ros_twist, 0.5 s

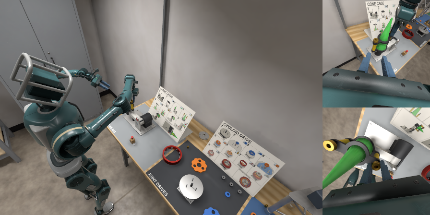R 550 40 243, -1 1 -100, 63 -78 -2, 23. L 457 246 302, 57 -58 -58, -72 -70 -1, 32. Base. Camera 34 -837 1088, 52 53 -67, 75 -66 5

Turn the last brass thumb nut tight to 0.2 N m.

right_twist: {linear: {x: 0.000, y: 0.000, z: 0.000}, angular: {x: 0.00, y: 0.00, z: -0.03}}
right_gripper: {position: 0.038}
left_twist: {linear: {x: 0.000, y: 0.000, z: 0.000}, angular: {x: 0.00, y: 0.00, z: 0.00}}
left_gripper: {position: 0.032}
cmd_vel: {linear: {x: 0.000, y: 0.000}, angular: {z: 0.000}}
